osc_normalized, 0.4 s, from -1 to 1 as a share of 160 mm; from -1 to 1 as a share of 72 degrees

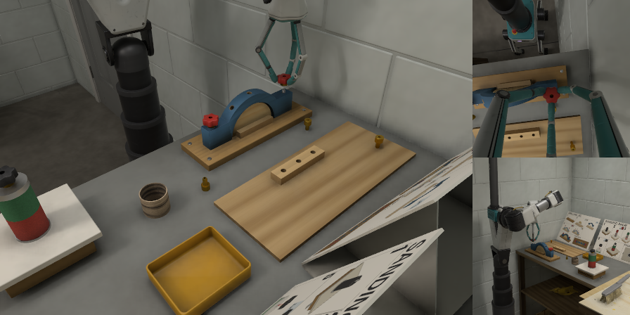R 403 257 108, 0 0 -100, 49 87 0, 29, tips 0 -21 199, 20 11 199, -16 10 199. Camera 1062 -261 517, -69 39 -62, 52 85 -4

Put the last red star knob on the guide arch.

[0.002, 0.001, -0.037, 0.000, 0.000, 0.000, 0.84, 0.000, 0.000, 0.000, 0.000, 0.000, 0.000, 0.000, 0.000, 0.000]
